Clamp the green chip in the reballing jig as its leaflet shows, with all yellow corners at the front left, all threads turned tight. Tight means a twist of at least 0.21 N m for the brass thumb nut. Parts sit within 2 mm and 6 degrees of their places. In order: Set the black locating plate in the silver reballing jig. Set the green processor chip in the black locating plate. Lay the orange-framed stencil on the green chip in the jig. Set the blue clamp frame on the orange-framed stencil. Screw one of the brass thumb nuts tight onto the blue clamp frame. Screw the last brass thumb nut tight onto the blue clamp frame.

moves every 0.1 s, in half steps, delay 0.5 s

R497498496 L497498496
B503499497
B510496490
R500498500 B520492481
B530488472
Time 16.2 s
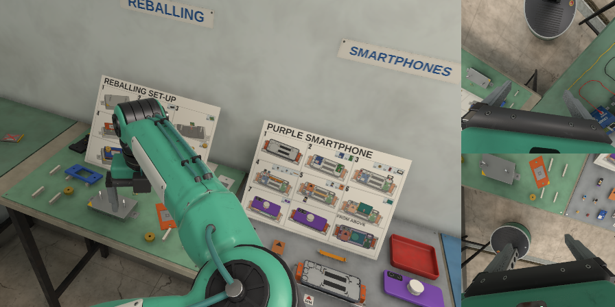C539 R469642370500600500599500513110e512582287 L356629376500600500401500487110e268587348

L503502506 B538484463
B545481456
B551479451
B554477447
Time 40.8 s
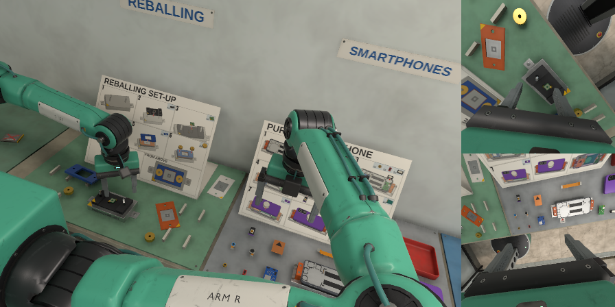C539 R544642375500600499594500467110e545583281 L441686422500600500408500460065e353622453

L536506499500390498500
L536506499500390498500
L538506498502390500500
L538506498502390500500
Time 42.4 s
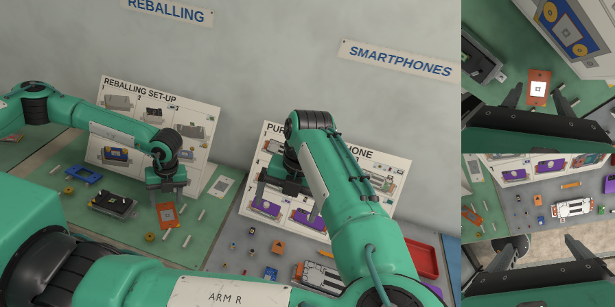C539 R544642375500600499594500467110e545583281 L473694422500600500596500528065e382630445

L496512499502498498500
L496516501
L496512501
L498506498
L498502498
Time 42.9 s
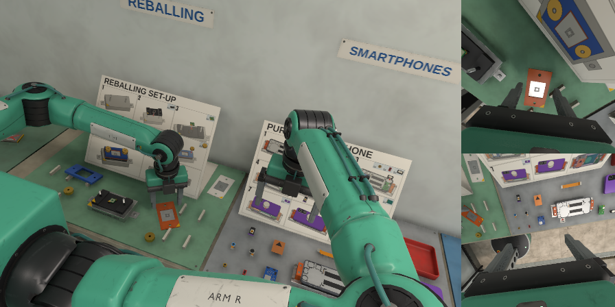C539 R544641375500600499594500467110e545583281 L473695422499600500595501530065e383630445

hold
hold
hold
L498502498
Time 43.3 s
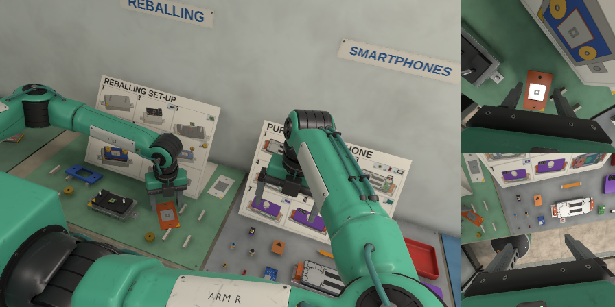C539 R544641375500600499594500467110e545583281 L473698422500600501595500531065e382632445

L498504498
L498506498
L498506498
L498508498498500500500
L498508498
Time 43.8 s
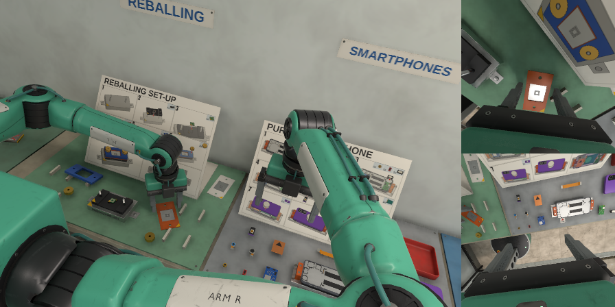C539 R544641375500600499594500467110e545583281 L473699422500600501595500531065e382632445

L498506498
L498504500
L498504500
L498504498
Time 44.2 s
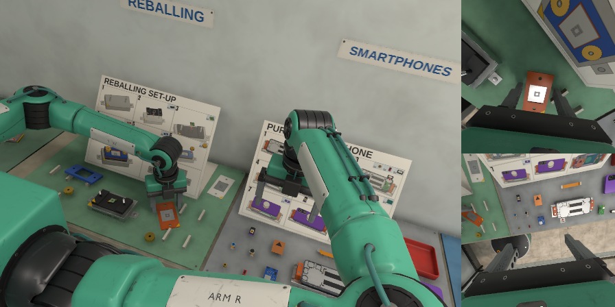C539 R544641375500600499594500467110e545583281 L473700422500600501595500531065e382633445

L498498498
hold
hold
hold
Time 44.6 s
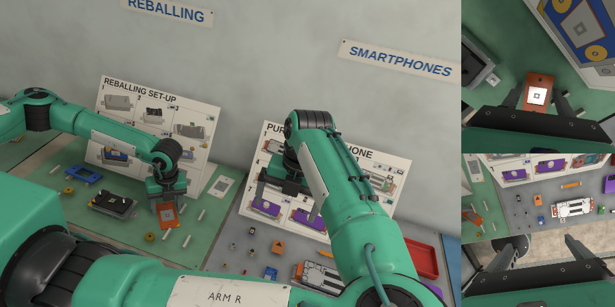C539 R544641375500600499594500467110e545583281 L473702422500600500595500531065e382634444

hold
hold
L498500498
L498500498500500500480
hold
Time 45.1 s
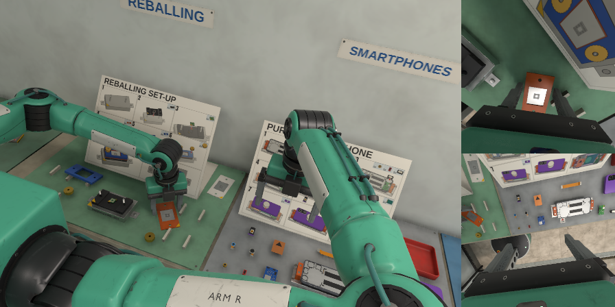C539 R544641375500600499594500467110e545583281 L473702422500600500595500531065e383634444

hold
hold
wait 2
L496488499
L496470499
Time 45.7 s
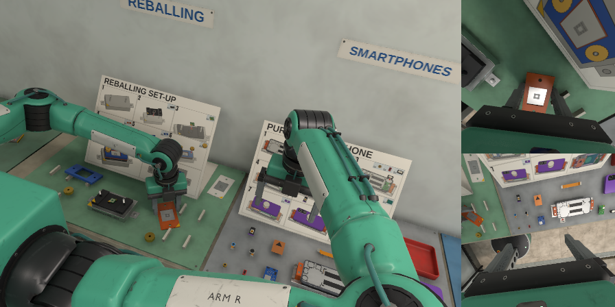C539 R544641375500600499594500467110e545583281 L473702422500600500595500531055e383634444

L498440498
L494422499500506500500
L484428498500526500500
L471446496500548500500
L457470496500572500500
L447488498500590500500
L441496497500600500500
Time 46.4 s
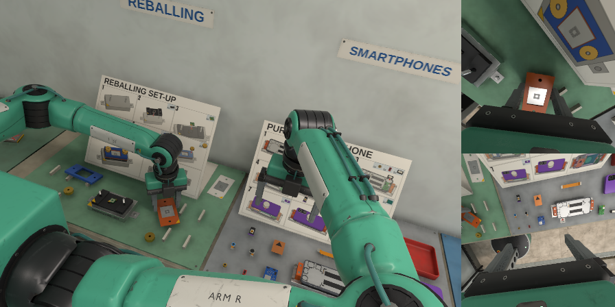C539 R544642375500600499594500467110e545583281 L473696422500600500595500531056e382631445

L441498497500604500500
L441498497500606502500
L439498497498606502500
L439498495498604502500
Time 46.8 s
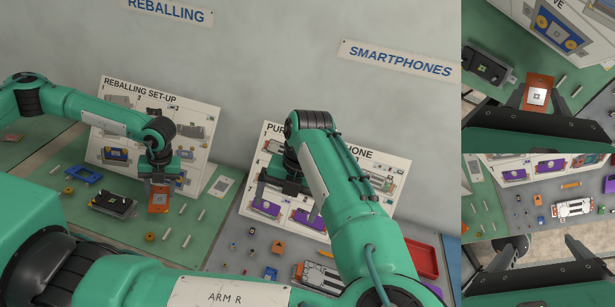C539 R544641375500600499594500467110e545583281 L467684422500600500600500497056e377625447

L441498495498604500500
L445498496500598500500
L451500497500586502500
L463508498500564502500
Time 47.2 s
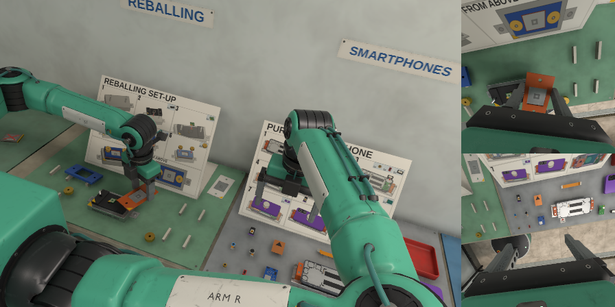C539 R544641375500600499594500467110e545583281 L456684421501600501576500435056e366624451

L477514497498540500500
L488510498498518500500
hold
hold
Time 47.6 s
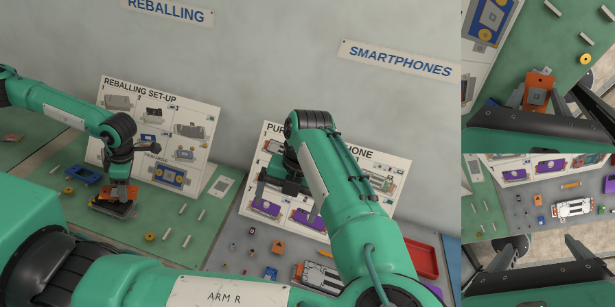C539 R544641375500600499594500467110e545583281 L444684421500600500508500400056e355624453

hold
L498500500
L498502500
L498504500
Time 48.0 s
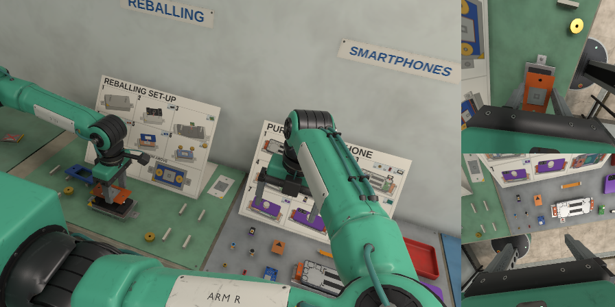C539 R544641375500600499594500467110e545583281 L437686420500600500467500406056e350625453

L498506500
L498508500502502500500
L498508498
L498508498500500500500
L498510498
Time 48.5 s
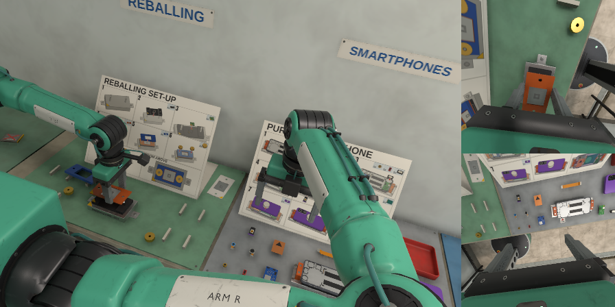C539 R544641375500600499594500467110e545583281 L437687421500600500466500406056e350625453

L498510498
L498510498
L498508500
L498506500
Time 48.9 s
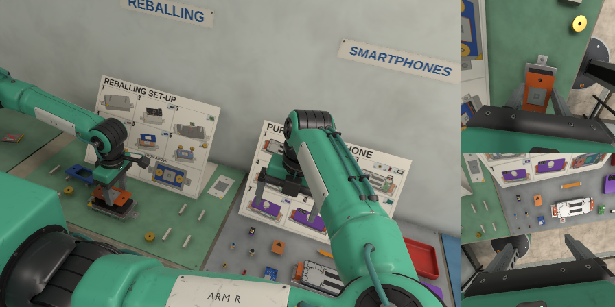C539 R544641375500600499594500467110e545583281 L437688421500600501466501406056e350626453

L498504498
L498504498
L498504498
L498504500
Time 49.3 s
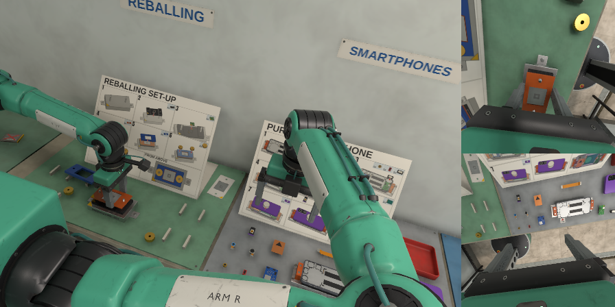C539 R544641375500600499594500467110e545583281 L437691421500600500466500406056e350628453

L498504500
L498504498
L498506498
L498506498
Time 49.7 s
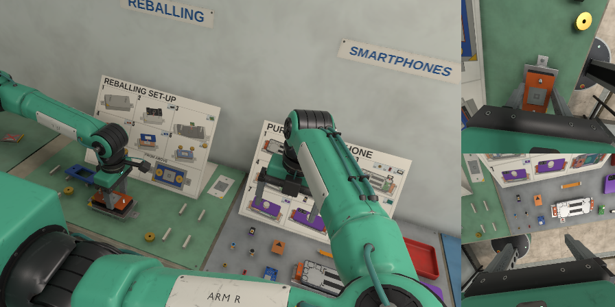C539 R544641375500600499594500467110e545583281 L437693421500600500466500406056e350628453

L498504498e504498499
L498498498e502500500
hold
hold
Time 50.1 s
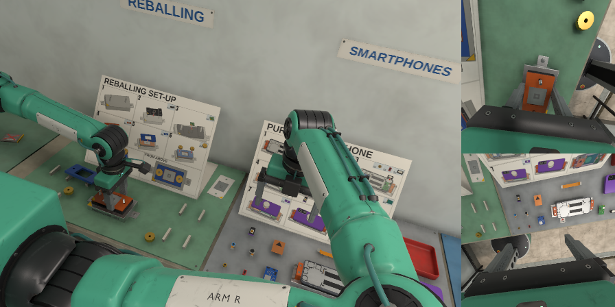C539 R544641375500600499594500467110e545583281 L437694421500600500466500406056e350629453

hold
hold
hold
L498498500500500500513
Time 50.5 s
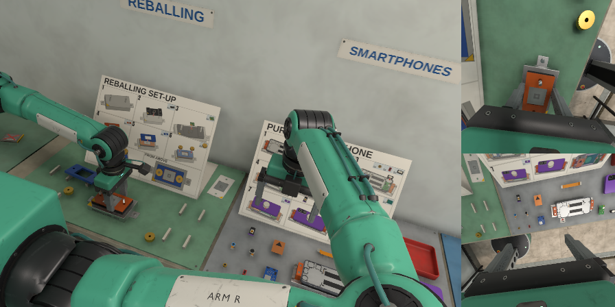C539 R544641375500600499594500467110e545583281 L437695421500600500466500406056e350629453

hold
hold
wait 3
L496488501
L490478503
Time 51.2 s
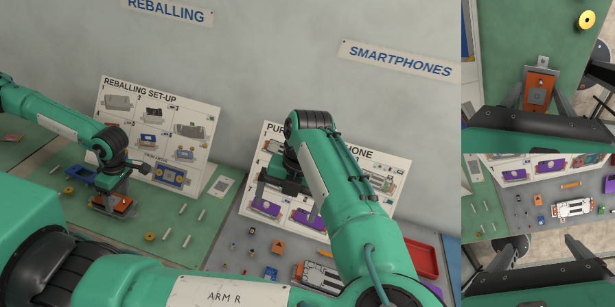C539 R544641375500600499594500467110e545583281 L437695421500600500466500406068e350629453

L472480518498500502500
L453486537495500505500
L432486559491500507500
L414482574490500512500
L407480581490500512500
L407482579490500512500
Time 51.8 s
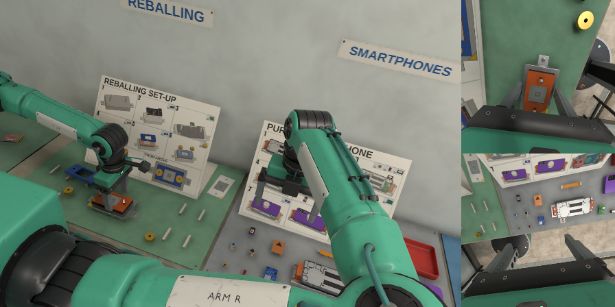C539 R544641375500600499594500467110e545583281 L437692421500600500466500406069e350628453

L414484572490500512500
L428486561491500509504
L452490544495500507500
L474498526497500505500
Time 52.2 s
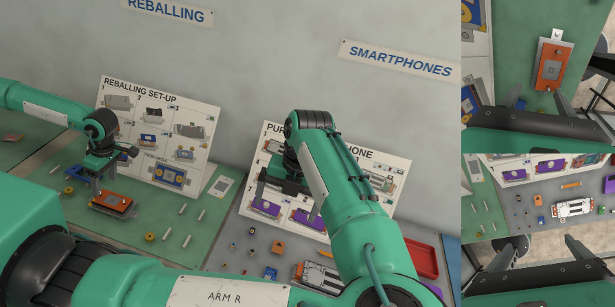C539 R544641375500600499594500467110e545583281 L423689434494600495466493406069e335626454

L489510510
L496516503
L498510498
L498502498
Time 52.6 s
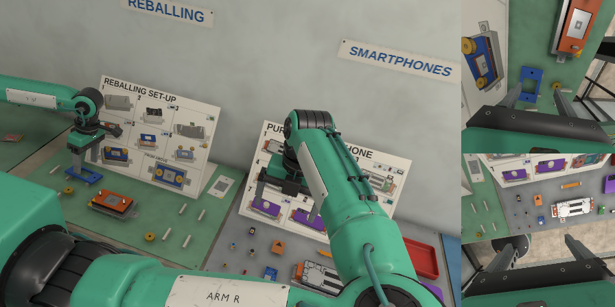C539 R544641375500600499594500467110e545583281 L405686449486598487467483407069e320625451

L498500498
hold
hold
hold
